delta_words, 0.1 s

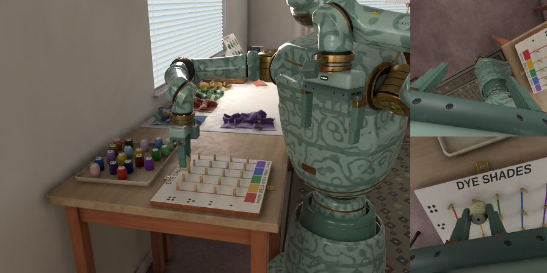R -75 445 1004, 0 100 0, 27 0 96, 30. L 240 248 696, 0 100 0, -51 0 86, 110. Base. Camera 524, -1 35 94, 100 3 0

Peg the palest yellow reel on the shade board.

R right 52 up 1 near 18 tipaway 0 close 6 L right 0 B500500500
